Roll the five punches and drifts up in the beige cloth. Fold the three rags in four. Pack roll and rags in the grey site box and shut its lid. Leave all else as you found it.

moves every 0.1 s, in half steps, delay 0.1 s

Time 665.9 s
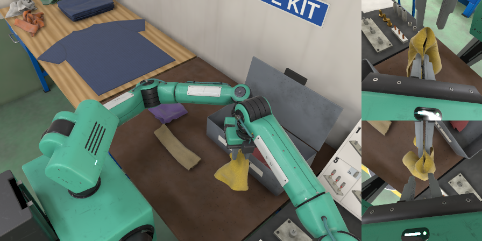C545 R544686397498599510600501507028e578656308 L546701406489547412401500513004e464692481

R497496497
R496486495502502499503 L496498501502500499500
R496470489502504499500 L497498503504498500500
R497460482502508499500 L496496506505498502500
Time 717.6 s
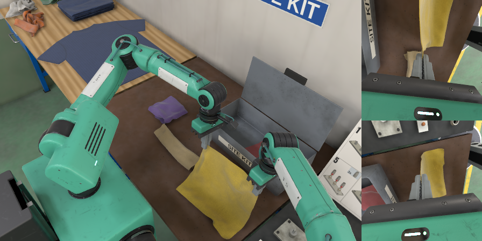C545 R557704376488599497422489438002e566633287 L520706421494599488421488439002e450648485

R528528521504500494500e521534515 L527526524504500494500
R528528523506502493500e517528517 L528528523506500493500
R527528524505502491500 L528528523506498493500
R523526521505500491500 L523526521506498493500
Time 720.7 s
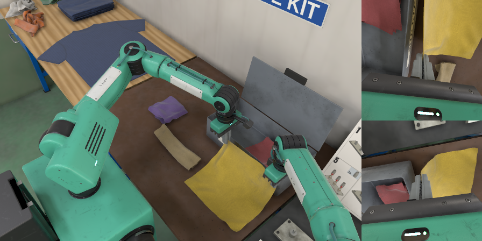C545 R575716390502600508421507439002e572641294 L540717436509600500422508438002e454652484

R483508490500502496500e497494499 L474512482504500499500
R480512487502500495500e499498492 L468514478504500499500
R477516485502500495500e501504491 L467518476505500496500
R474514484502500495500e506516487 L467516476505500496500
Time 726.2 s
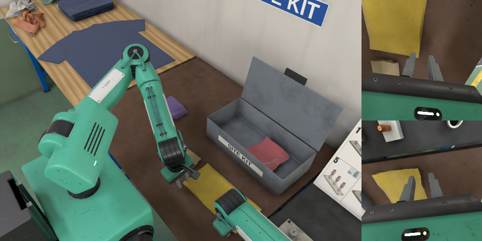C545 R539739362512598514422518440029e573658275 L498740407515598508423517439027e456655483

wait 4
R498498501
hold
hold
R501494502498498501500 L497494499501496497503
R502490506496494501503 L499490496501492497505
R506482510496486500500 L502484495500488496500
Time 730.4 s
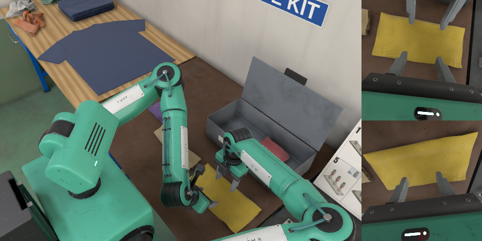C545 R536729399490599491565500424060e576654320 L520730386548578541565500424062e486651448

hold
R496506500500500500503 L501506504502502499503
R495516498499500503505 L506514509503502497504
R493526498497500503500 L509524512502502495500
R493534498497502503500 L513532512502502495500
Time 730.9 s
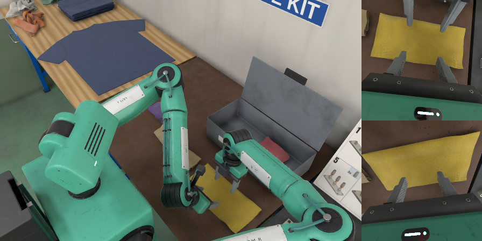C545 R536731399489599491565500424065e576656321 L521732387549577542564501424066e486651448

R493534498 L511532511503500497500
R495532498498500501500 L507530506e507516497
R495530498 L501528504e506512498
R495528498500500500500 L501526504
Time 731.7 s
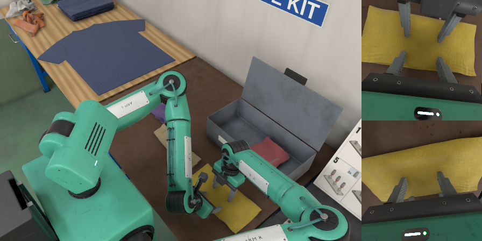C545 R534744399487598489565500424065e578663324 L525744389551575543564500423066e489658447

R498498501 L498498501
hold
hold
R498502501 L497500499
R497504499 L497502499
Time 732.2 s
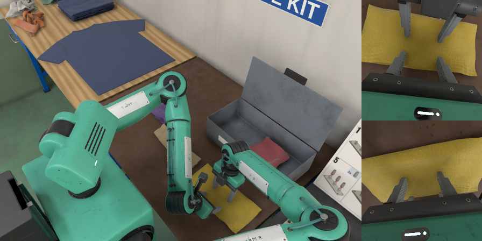C545 R535745399487598489565500424065e578663324 L525745389551575543564500423066e489658447

R497504499 L498504501
R498504501 L498504501
R496504501 L496504500
R496504500
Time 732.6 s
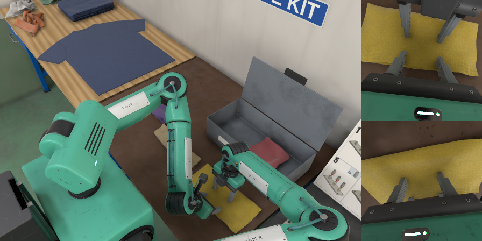C545 R535746399487598489565500424065e578664324 L525746389551575543564500423066e489659447

R497506499 L498502501
L498504501
hold
R497506499500500500494 L498504501500500500494
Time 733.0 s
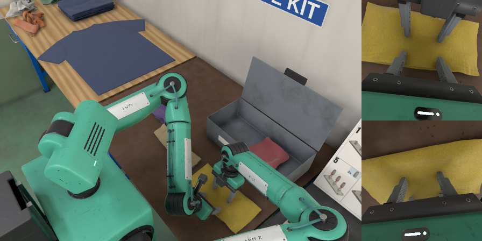C545 R535746399487599489565500424065e578664324 L525746389551575543564500423066e490660446

hold
hold
R497504499 L498502501
R497504499498500501496 L498502501500500500495
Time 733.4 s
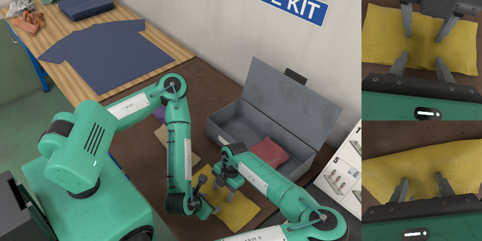C545 R534746399487599489565500424059e578664324 L524746389551574543564501423060e490660446

L498504501
R498504501500500500494 L498504501498500501495
hold
R497506499500500500495 L498502501500500500495
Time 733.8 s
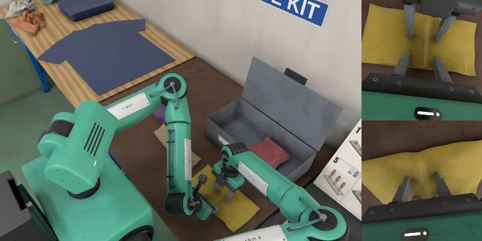C545 R534746399487599489565500424050e578664324 L525746389551574543564500423050e490660446

hold
R497504499500500500495 L498504501498500501495
hold
R497504499500500500495 L498504501500500500495
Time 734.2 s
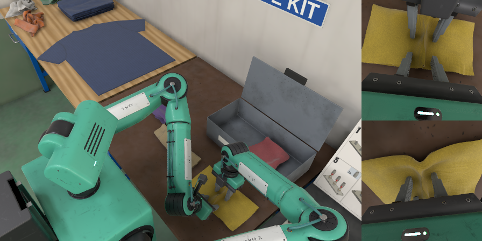C545 R534746399487599489565500424041e578664324 L525746389551574543564500423041e490660446

hold
R497506499498500501494 L498504501498500501494
hold
R498504501500500500496 L498502501500500500496
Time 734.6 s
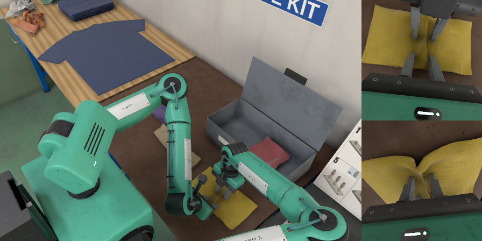C545 R534746399487598489565500424030e578664324 L525746389551574543564500423030e490660446

hold
R499506498500500500494 L498504501498500501494
hold
R497504499500500500494 L498504501501500502495
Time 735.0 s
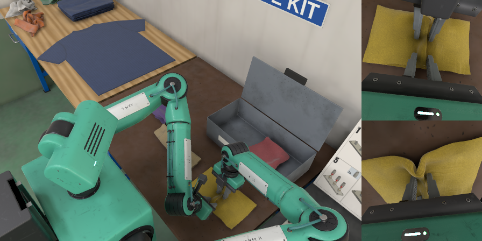C545 R534746399487599489565500424022e578664324 L525746389552574543564500423022e490660446

hold
R498506501500500500495 L497504499498500501494
hold
R498504501498500501493 L498504501498502501493
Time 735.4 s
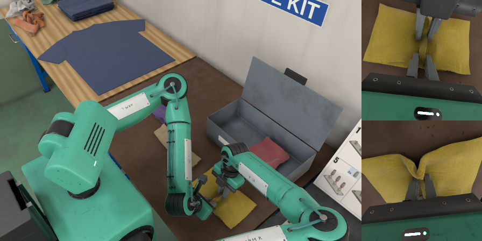C545 R534746399487599489565500424013e578664324 L525746389551574543564500423014e490660446

R498504501500500500493 L498504501500502500493
L497504499500500500494
L497504499499500503494
L497504499499500503495
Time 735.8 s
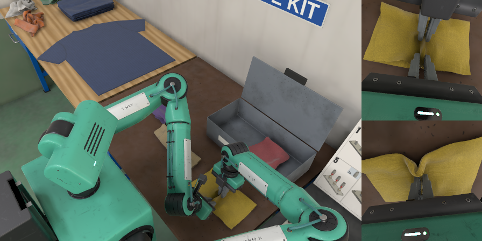C545 R534746399487599489565500424005e578664324 L525746390552574544564501423011e490660446

R498506501 L497504499498500501495
L497504497498502501495
R498504501
hold
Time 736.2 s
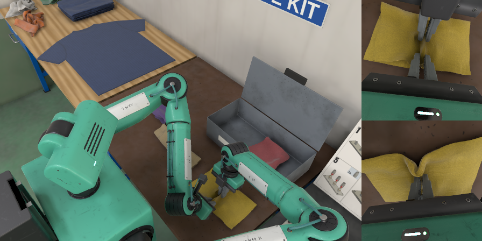C545 R534746399487599489565500424005e578664324 L525746390552574544564501423010e490660447

L497504497498500501500
hold
hold
hold
hold
hold
R500506500
hold
R498504501
hold
hold
hold
hold
hold
R498506501
hold
hold
R498504501
hold
hold
hold
hold
hold
hold
R498506501
hold
hold
R498504501
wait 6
R500506500
hold
R498504501
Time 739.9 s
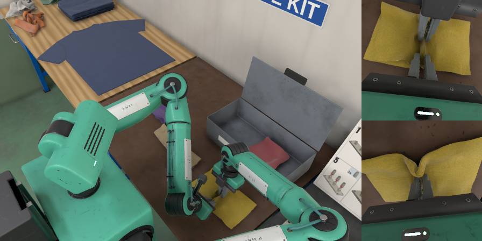C545 R534746398487599489565500424005e578664324 L525746390552574544564500423010e490660446

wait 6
R498506501
hold
hold
R498504501
hold
hold
R498498501 L497498499
R498492501 L497490499
R499480503 L497478499
R499468503 L497468499
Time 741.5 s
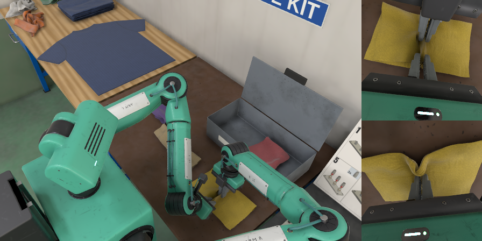C545 R534746398487598489565500424004e578664323 L525745390551574543564500423009e489660447

R498464501 L497464499
R497464499 L496462500
R498464501 L498464501e490474506
R498466501 L499468503
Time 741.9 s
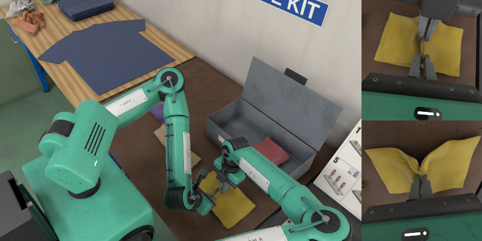C545 R534738399487599489565500424004e577661322 L524738389551575543564500423009e487655449

R498474501 L498474501
R497484499 L496482501
R498492501
hold
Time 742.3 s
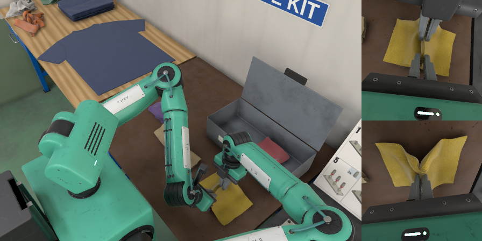C545 R534733398487599489565500424004e577658321 L525733390551575543564500423009e486651449

hold
L497498499
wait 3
L497500499500500500506
hold
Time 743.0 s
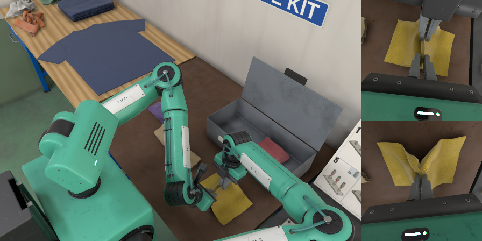C545 R534733399487599489565500424004e577658321 L525732390551574543564500423009e486651449

L498498501500500500510
L498498501500500500507
hold
hold
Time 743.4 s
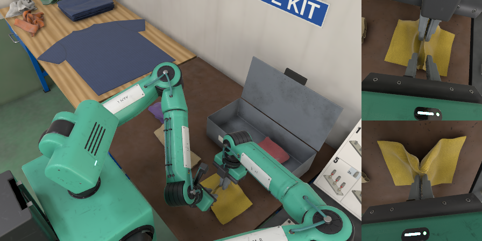C545 R535733399487599489565500424004e577658321 L525732390551575543564500423018e486651449

L496498501500500500512
hold
hold
hold
R498496501 L491496495499500498508
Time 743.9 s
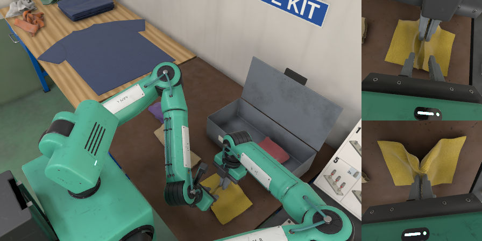C545 R534733399487599489565500424004e577658321 L525732390551575543564501423030e486651450

R498492501 L482488488
R498486501 L473482481500500500507
R498482501 L467478476
R501480502 L470476478500500500507
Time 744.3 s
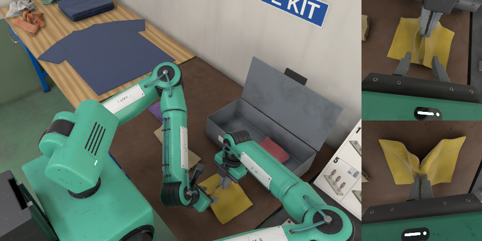C545 R535731399487599489565500424004e577657321 L521730387551575543564500423045e487650447

R501474502e496484500 L474480484
R501468502 L479480489500500500508e497486493
R500462504501502497500 L479480491
R501458504503502497500 L480482493499500503508
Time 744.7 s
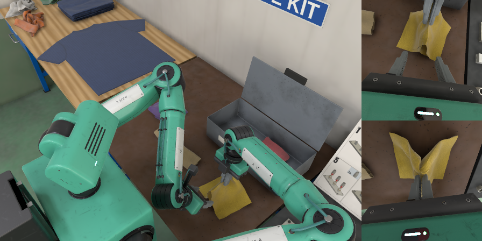C545 R535725399487599489565500424004e576653320 L515725383551575543564500423060e486647445

R501456504503500497500 L481484497
R501456502501500497500 L484484498498500501505
R501460502501500497500 L484486498
R499468503501500497500 L488488498
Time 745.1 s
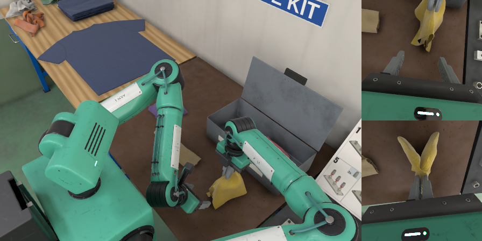C545 R536717400489599491564500424004e575650319 L512722382550576542564500423073e486646446

R499478503501500497500 L493492498
R498488501 L494496500499500503500
R498494501
L497498499500500500503
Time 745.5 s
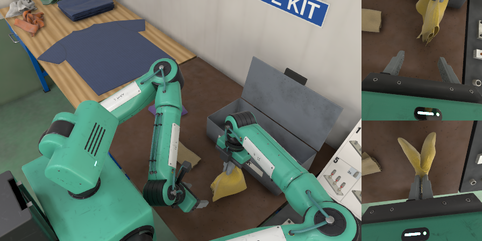C545 R536712400490599492564500424004e574648318 L511720382549576541564501423073e485645446

hold
hold
hold
hold
